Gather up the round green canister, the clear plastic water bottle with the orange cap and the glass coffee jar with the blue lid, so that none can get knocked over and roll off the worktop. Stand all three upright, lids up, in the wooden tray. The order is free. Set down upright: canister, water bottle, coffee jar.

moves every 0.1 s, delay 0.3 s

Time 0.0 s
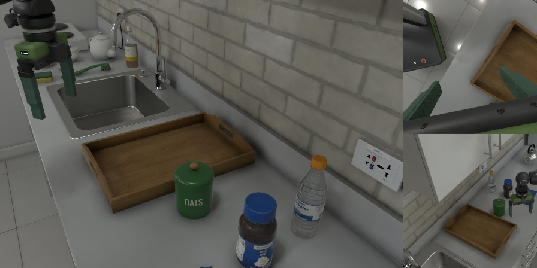C530 R417584433500600500526500597110e406517411

hold
R500502500
R500507500e500507500
R500515500e500515500
R500524500e500522500
R500532500e500526500
R500534500e500528500
R500535500e500528500
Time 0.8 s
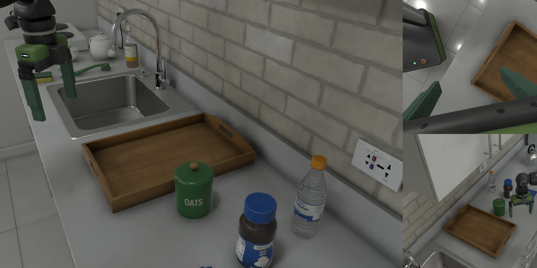C530 R417588433500600500526500597110e406521411

R501535500e500528500
R501534500e500528500
R501535500e500528500
R500534500e500528500
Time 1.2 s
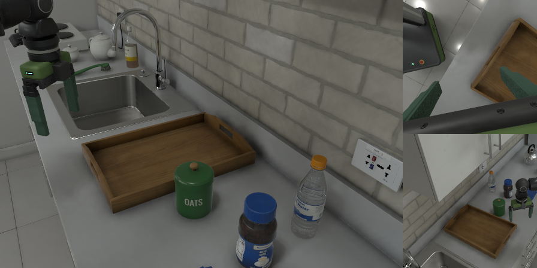C530 R417597433500600500526500597110e406531411

R500534500e500528500
R500530500e500528500
R500524500e500524500
hold
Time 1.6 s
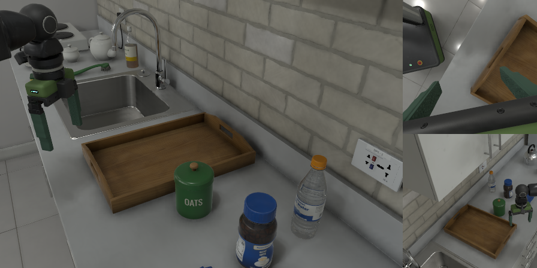C530 R417608433500600500526500597110e406541411

hold
hold
hold
R506500499502504502500
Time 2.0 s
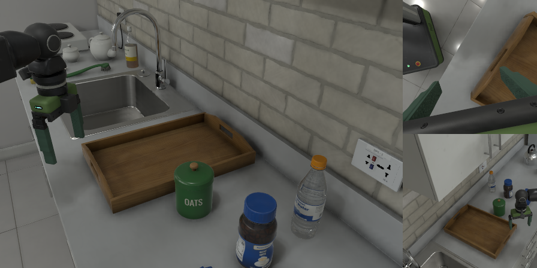C530 R417614433500600500526500597110e406547411

R512500499505508504500
R519499499508512507500
R524497499510515508500
R528495499511518509500
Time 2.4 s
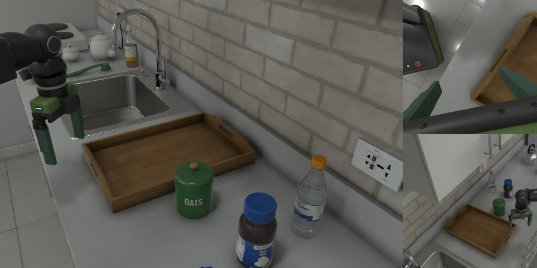C530 R418614433498600502530499596110e408547409

R529494498512519509500
R530493497512519509500
R531491497512518508500
R533490496512519508500
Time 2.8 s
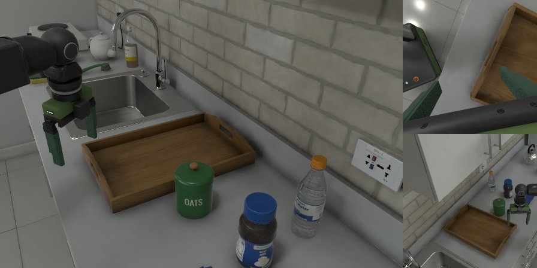C530 R427613433490598516548491587110e420547401

R533488495512519508500
R534487494512519508500
R535486493512519508500
R536485492512519508500
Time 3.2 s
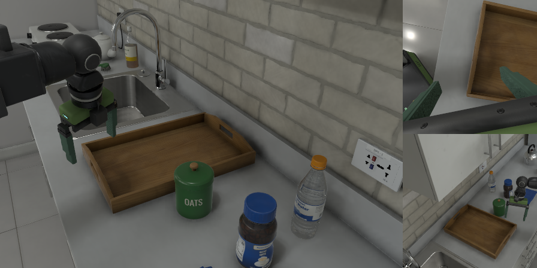C530 R438610431485593532567485572110e431547391

R537484491513519508500
R538483489513518508500
R538482488513518507500
R539481486512519507500
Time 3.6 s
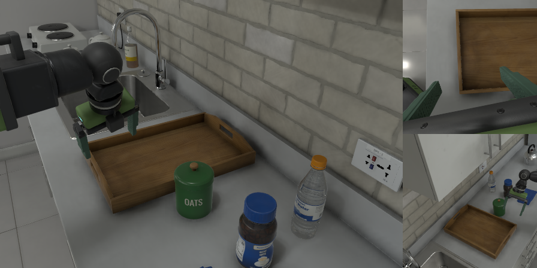C530 R450605429486586549583484553110e441547380

R539480484512519507500
R540479481513519507500
R541478480513519507500
R542477478513519507500
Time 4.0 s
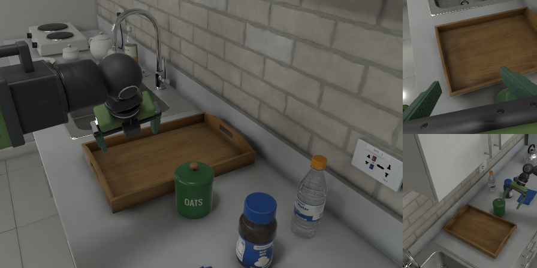C530 R463599424491577564594485531110e448547368

R542476476513519507500
R542476473513518507500
R541476471513518506500
R536478473512516506500
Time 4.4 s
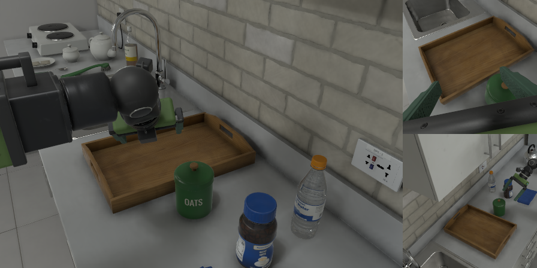C530 R476592418499567574599490510110e455547355

R529482477510513504500
R518488485506508503500
R509494493503504501500
hold
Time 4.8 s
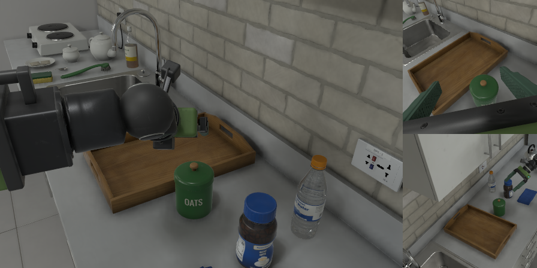C530 R489584408510555583599498489110e459547343

hold
hold
R500501500
R500504500e500504500
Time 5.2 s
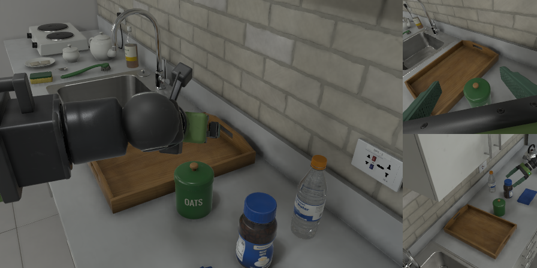C530 R492582405514552584599500484110e459547341

R500510500e500510500
R500516500e500516500
R500522500e500522500
R500527500e500525501
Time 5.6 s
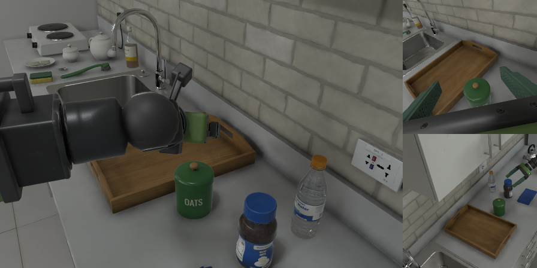C530 R492583405514552584599500484110e459548341

R500532500e500528502
R500534500e500528502
R500534500e500528502
R500533500e500528501
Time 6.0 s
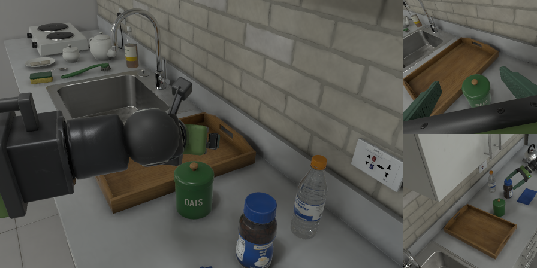C530 R492592405514553584599500484110e459557341

R500531500e500528501
R501530500e500528500
R501532500e500528501
R501532499e500528501
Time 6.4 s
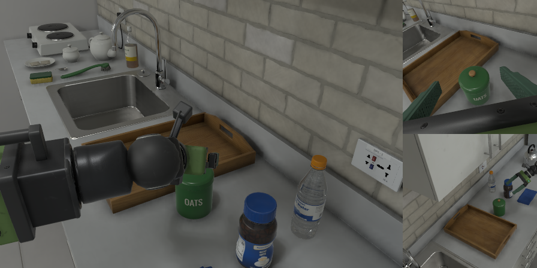C530 R492601405514554583599500484110e459567341

R500532500e499528500
R500531500e499528500
R500530500e499528500
R500531500e499528500
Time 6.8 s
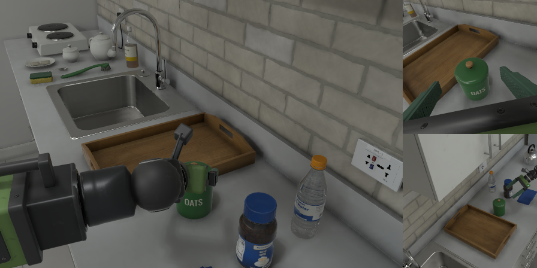C530 R492613405514554583599500484110e459577341

R500530500e499528500
R500531500e499528500
R500530500e499528500
R500530500e500528500
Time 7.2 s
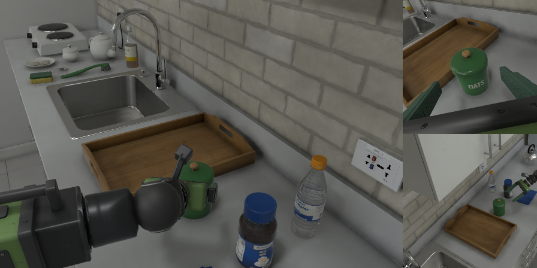C530 R492621405514554583599500484110e459587341

R500530499e500528500
R500530499e500528500
R500528500e499528499
R500524500e499527499
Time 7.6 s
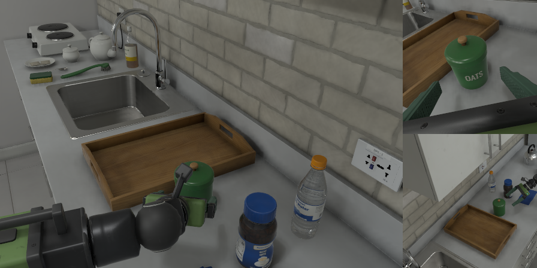C530 R492631405514553583599500484110e459597341

R500518500e499521499
R500511500e500513499
R500505500
hold
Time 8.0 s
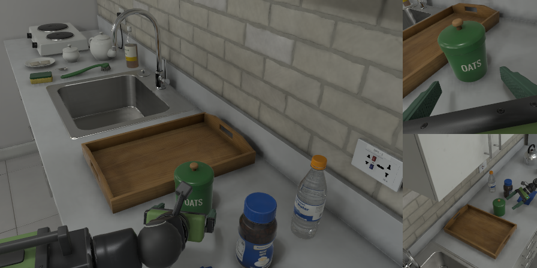C530 R492640405514552584599500484110e459606341

hold
R503501514
R505501528
R507501543
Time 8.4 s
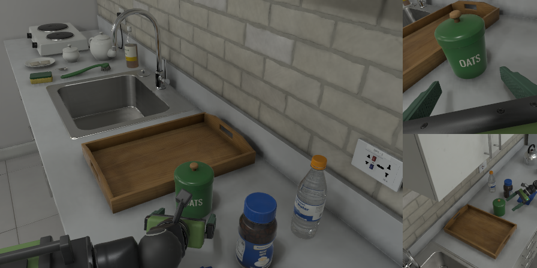C530 R492642405514552584599500484110e459607341

R508501548500501500500
R507500546
R506500540
R505500531500500500500
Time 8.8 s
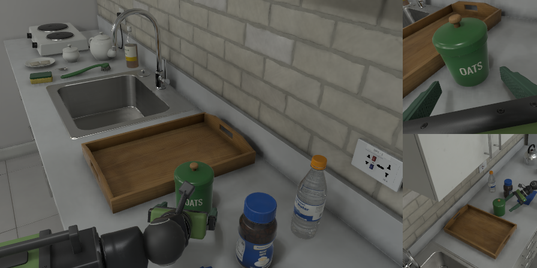C530 R494643417514553584599500484110e462607351

R503499523
R502499513
R501499506
hold
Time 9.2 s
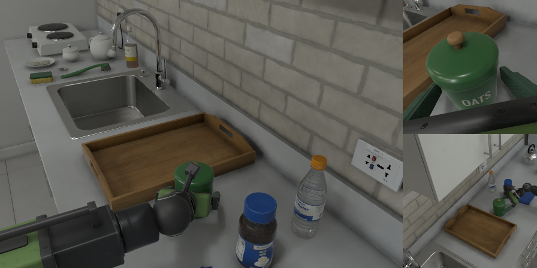C530 R496643428514553584599500484110e464607362

hold
hold
R500500500500500500460
R500500500500500500460
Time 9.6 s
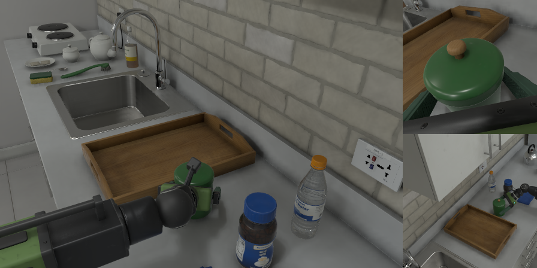C530 R496643431514553584599500483110e465607363

R500500500500500500460
R500500500500500500490
R500500500500500500490
R500500500500500500490
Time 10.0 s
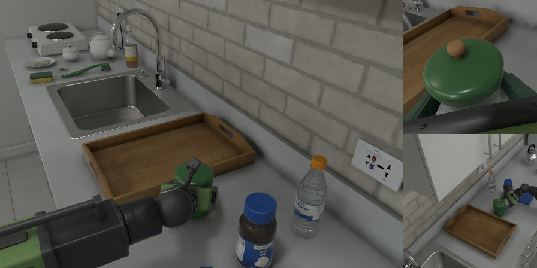C530 R496643431514553584599500483094e465607363

hold
hold
hold
hold
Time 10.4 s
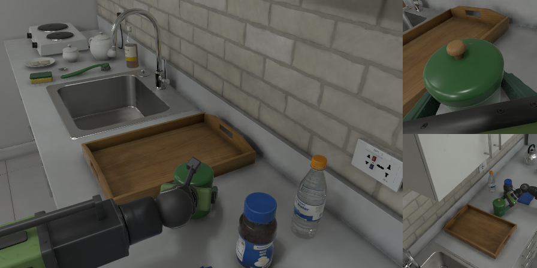C530 R496643431514553584599500483094e465607363

R500497499
R500491499e500492499
R500482500e500483499
R500473500e500477499
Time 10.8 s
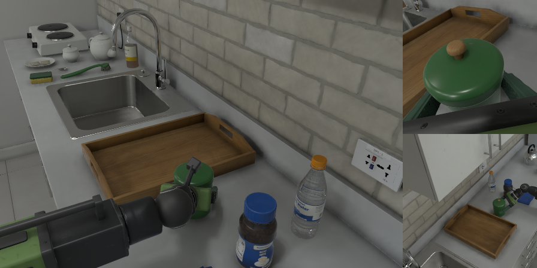C530 R496643431514553584599500483094e465607363

R500467500e500473498
R500465499e500472497
R500468499e500472499
R500475500e501474501
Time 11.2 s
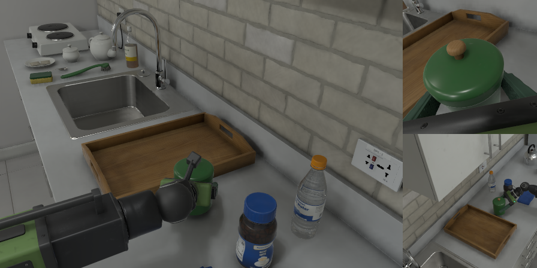C530 R496635431514552584599500484094e465600363

R500485500
hold
hold
hold
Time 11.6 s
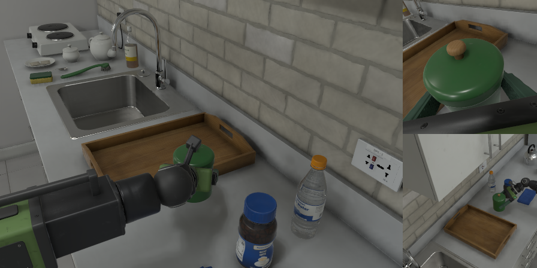C530 R496627431514552584599500483094e465591363

R502500510
R504499521
R506499537500501500500
R508499548
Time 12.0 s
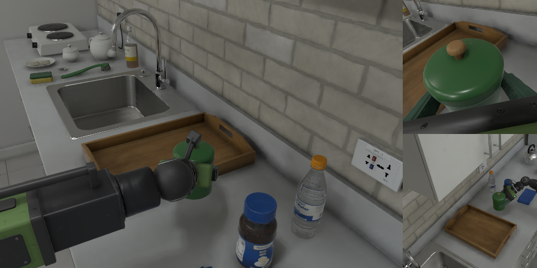C530 R496626431514553584599500483094e465591364

R507499555500502500500
R506499558
R503499559500502500500
R501499559
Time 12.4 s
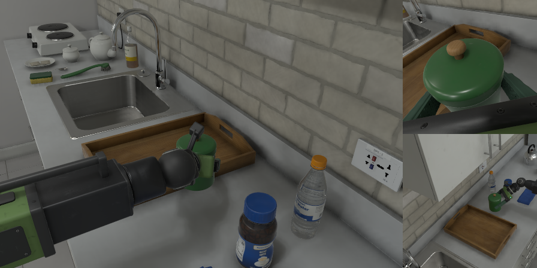C530 R498626444515553584599500483094e468591377

R499499560500502500500
R497499559
R495498559501502500500
R493498558
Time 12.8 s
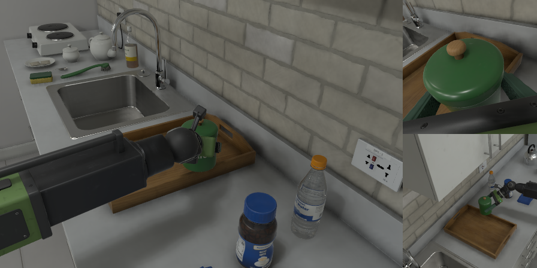C530 R500626464516553583598500481094e469591396

R492498553
R492499546500501499500
R493499535
R494499526500501500500
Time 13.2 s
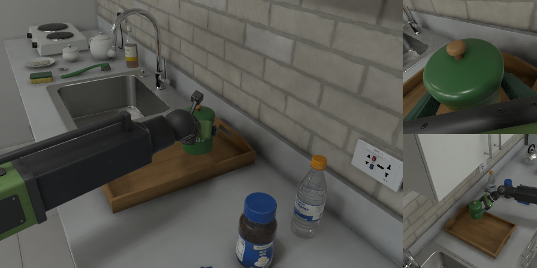C530 R498626487518553583598500479094e468591414

R497499515
hold
hold
hold
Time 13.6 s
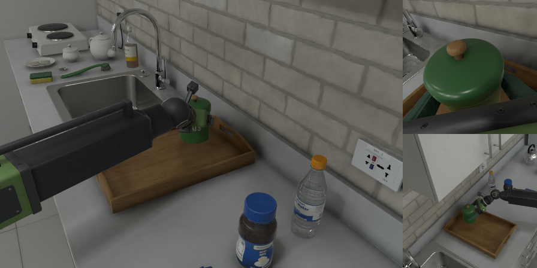C530 R496626496519553583598500478094e466591423

hold
R500504500e499505500
R500512500e499513500
R500522500e500520501
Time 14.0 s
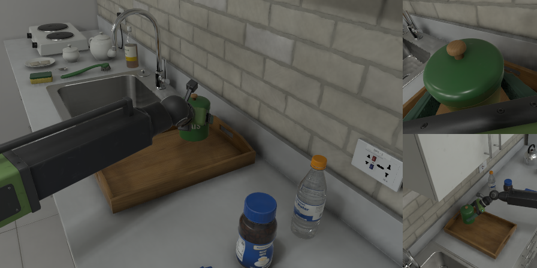C530 R496626498519553583598500478094e466591424

R500529499e500526501
R500531499e500528501
R500529499e500528500
R500522500e499524499
